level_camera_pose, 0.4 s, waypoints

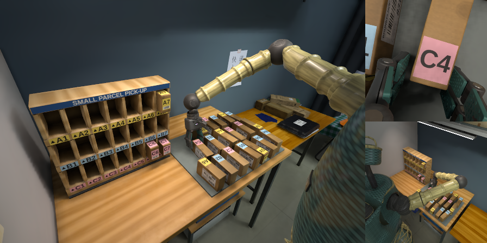R 93 601 778, 13 97 -23, -87 0 -49, 59. Base. Camera 649, 2 51 86, 100 -4 0
R523650444513597477413500451059 B500500500

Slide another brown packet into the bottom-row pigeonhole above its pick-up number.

R523650444513597477413500451038
